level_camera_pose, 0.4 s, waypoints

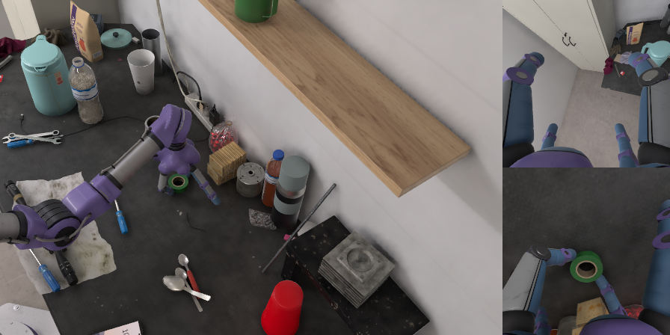R -141 1250 926, 0 100 0, 54 0 84, 59, tips 0 -39 179, 145 0 158, 0 39 179, -146 0 158. L -1067 556 1191, 12 73 67, 99 -10 -6, 195, tips 0 110 179, 110 0 179, 0 -110 179, -110 0 179. Camera 1268, 5 78 62, 100 -7 0
R465812481500600500554500584059t500500500i500500500m500500500r500500500 L233639548512573567599490494195t500500500i500500500m500500500r500500500

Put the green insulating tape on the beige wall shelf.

R465813482500600500554500584041t500520491i487500510m500472486r512500510
